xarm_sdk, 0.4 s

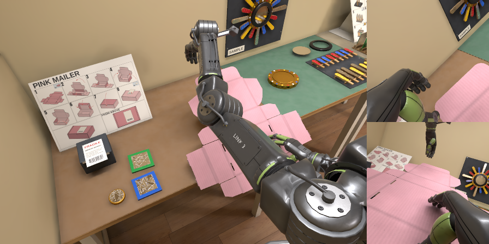R 389 -60 3, 55 43 -72, 79 1 61, 96, tips 15 -9 123, 21 106 124, 4 106 125, -12 107 122, -28 104 102. L 733 63 259, 6 -1 -100, -98 19 -6, 53, tips 15 -13 124, 21 -81 125, 4 -81 125, -12 -82 122, -27 -84 109. Base. Camera -31 450 786, 67 -25 -70, -42 -91 -8
right.set_servo_cartesian([389.0, -59.7, 3.2, 139.5, -19.5, 106.4])
right.set_gripper_position(850)
right.move_thumb(15.4, -9.0, 123.0)
right.move_index(21.0, 105.7, 124.2)
right.move_middle(3.8, 106.5, 125.1)
right.move_ring(-12.4, 107.1, 121.5)
right.move_little(-28.1, 104.4, 102.2)
left.set_servo_cartesian([732.8, 63.2, 259.2, -176.5, 0.2, -100.8])
left.set_gripper_position(471)
left.move_thumb(15.2, -12.9, 124.2)
left.move_index(21.1, -80.9, 125.3)
left.move_middle(4.1, -81.3, 125.5)
left.move_ring(-12.4, -82.2, 121.7)
left.move_little(-27.3, -84.1, 109.3)
base.move(0.0, 0.0, 0.0)

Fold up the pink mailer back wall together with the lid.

right.set_servo_cartesian([389.4, -59.9, 3.1, 139.4, -19.5, 106.5])
right.move_thumb(15.2, -7.0, 123.5)
right.move_index(21.1, 105.6, 124.2)
right.move_middle(3.7, 106.5, 125.0)
right.move_ring(-12.6, 106.7, 121.6)
left.set_servo_cartesian([733.4, 62.6, 247.1, -176.5, 0.2, -100.8])
left.set_gripper_position(474)
left.move_thumb(15.3, -12.6, 124.2)
left.move_index(21.0, -80.9, 125.3)
left.move_middle(4.0, -81.1, 125.5)
left.move_ring(-12.5, -82.9, 121.7)
base.move(0.0, 0.1, 0.0)
